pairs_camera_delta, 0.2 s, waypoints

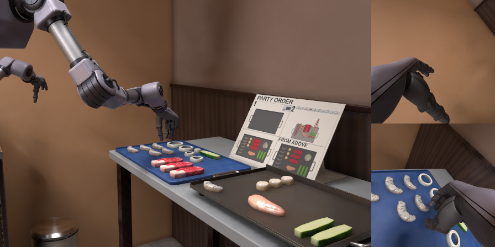R -88 55 1536, 0 99 17, 50 -15 86, 30, tips 15 24 124, 23 70 126, 5 69 125, -11 40 66, -27 38 59. L -732 -148 1826, -13 78 61, -8 60 -80, 96, tips 15 12 123, 26 -105 124, 5 -106 125, -16 -106 122, -40 -102 103. Base. Camera 1261, 0 -98 -17

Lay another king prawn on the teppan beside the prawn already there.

R: position x=+2 y=+0 z=-2 rotation rx=+0.1 ry=+0.0 rz=+0.0 grip=+1 thumb thumb_x=+0 thumb_y=+0 thumb_z=+0 index index_x=+0 index_y=+0 index_z=+0 middle middle_x=+0 middle_y=+0 middle_z=+0 ring ring_x=+0 ring_y=+0 ring_z=+0 little little_x=+0 little_y=+0 little_z=-1 | L: position x=+2 y=+1 z=-1 rotation rx=+0.0 ry=-0.1 rz=+0.1 | base forward=+1 left=+5 turn_left=+0.8
